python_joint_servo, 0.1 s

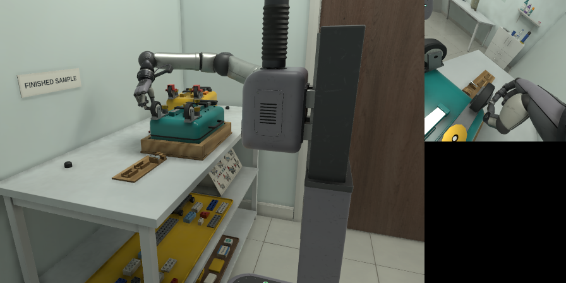R joints 106 42 78 72 -40 -85 -56, 504 -112 917, -25 0 -97, 1 100 0, 4, tips 15 26 90, 15 48 91, 6 38 53, -8 36 46. Torso joints 637. Base. Camera -85 842 1153, 33 -89 -31, -94 -34 -1
arm.servo_j([1.852, 0.736, 1.360, 1.260, -0.696, -1.479, -0.981])
arm.gripper.move(0.004)
arm.move_thumb(0.015, 0.026, 0.090)
arm.move_index(0.015, 0.048, 0.091)
arm.move_middle(0.006, 0.038, 0.053)
arm.move_ring(-0.008, 0.036, 0.046)
torso.move(0.637)
base.move(0.000, 0.000, 0.000)

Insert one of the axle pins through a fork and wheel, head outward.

arm.servo_j([1.853, 0.737, 1.360, 1.261, -0.696, -1.478, -0.980])
arm.gripper.move(0.005)
arm.move_thumb(0.015, 0.025, 0.090)
arm.move_index(0.015, 0.048, 0.092)
arm.move_ring(-0.008, 0.037, 0.046)
